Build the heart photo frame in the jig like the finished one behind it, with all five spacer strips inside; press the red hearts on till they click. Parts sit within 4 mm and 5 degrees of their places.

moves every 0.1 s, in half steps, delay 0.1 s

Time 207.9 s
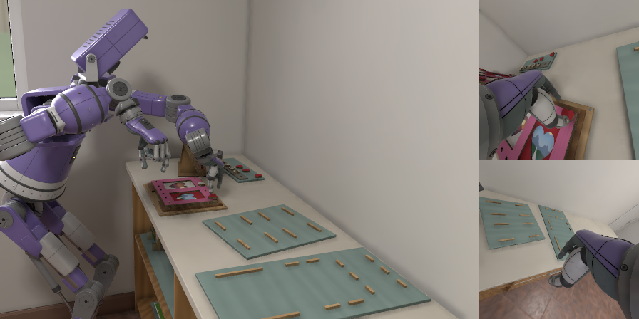C517 R443602568500600500593500464027t515518625i515576626m506543574r490540566e362576534 L483646655500600500458500409026t515481624i515425626m506456574r490459566e443586698

L537496570500534500500e503476577
L537500570500534500500
L536500568500534500500
L535500565500536500500
L533500564500536500500
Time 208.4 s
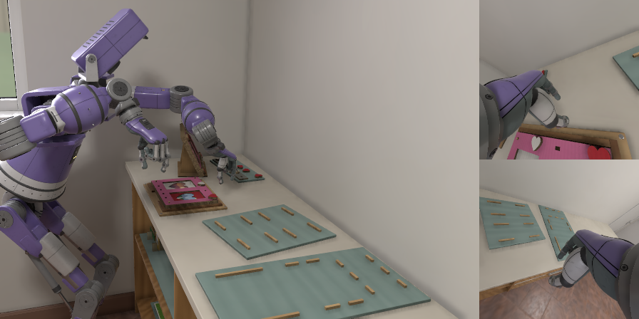C517 R443602568500600500593500464027t515518625i515576626m506543574r490540566e362576534 L493645674500600500431500427026t515481624i515425626m506456574r490459566e443580719

L533500564500534500500
L533500564500534500500e479488566
L533500564500536500500e477488563
L532500561500536500500e474494559
L536500563500534500500e471498557
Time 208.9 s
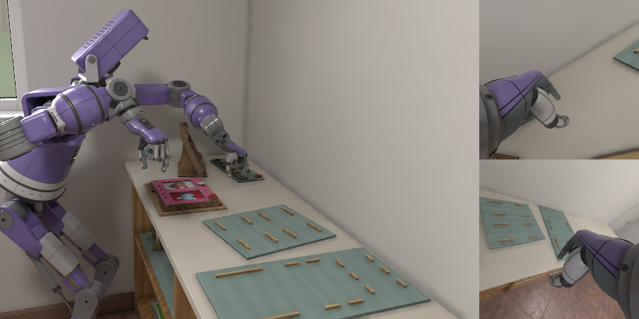C517 R443601568500600500593500464027t515518625i515576626m506543574r490540566e362577534 L502645691500600501411500455026t515482624i515425626m506456574r490459566e438578738

L534500562498534499500e472498551
L533500564498536499500
L534500567500536500500
L536502568500534500500
L538500569500534500500
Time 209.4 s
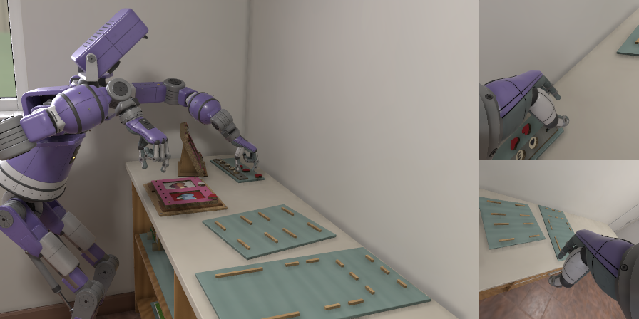C517 R443602568500600500593500464027t515518625i515576626m506543574r490540566e362576534 L512645708500600500401500486026t515481624i515425626m506456574r490459566e431578751

L536498568500534500500
L532498561500530500500
L530500558501526498500
L527500551501524498500
L522500542500518500500
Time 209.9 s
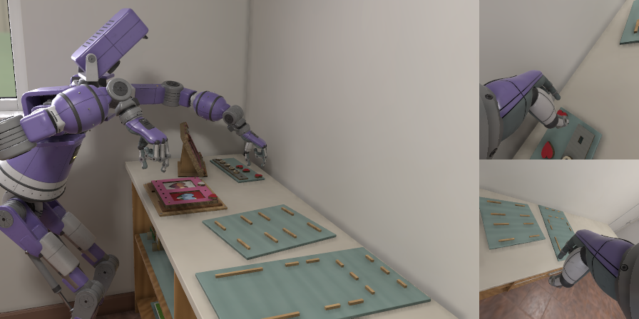C517 R443602568500600500593500464027t515518625i515576626m506543574r490540566e362576534 L521645726500600500401500514026t515482624i515425626m506456574r490459566e429581755

L517500532500514500500
L508502518
L504500509501504498500
hold
hold
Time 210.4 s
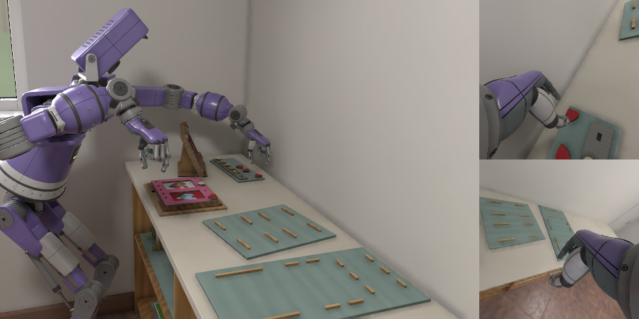C517 R443602568500600500593500464027t515518625i515576626m506543574r490540566e362576534 L525645732501600499403501523026t515482624i515425626m506456574r490459566e430584754

L500502500
hold
hold
hold
L500522500502498501500
L500542500502496501500e505512491
